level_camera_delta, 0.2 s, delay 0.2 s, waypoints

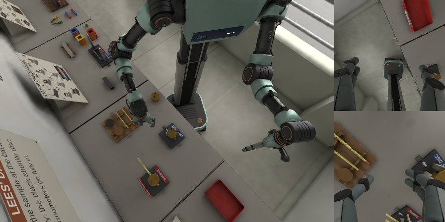R -134 969 332, 0 100 0, 100 0 -5, 68, tips 0 -43 145, 12 42 146, -12 42 146. L 426 775 156, 0 100 0, -98 0 -19, 126, tips 0 75 145, 12 -74 147, -12 -74 147. Base. Camera 1084, 0 92 39, 100 0 0

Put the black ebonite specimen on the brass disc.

R433505518500529500501t500500500i500499500m500500500 L502500500500500500500 B501500500
